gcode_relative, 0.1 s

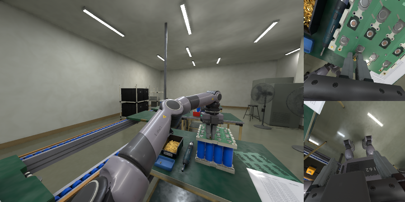R 340 20 359, 0 0 -100, 0 -100 0, 94. L 536 488 165, 0 0 -100, 89 -46 0, 12. Camera 86 88 407, 30 95 -11, 95 -30 0

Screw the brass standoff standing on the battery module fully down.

T2 G91 G1 X0.1 Y-0.1 Z0.0 A0.6 B0.3 C11.4 S12.2
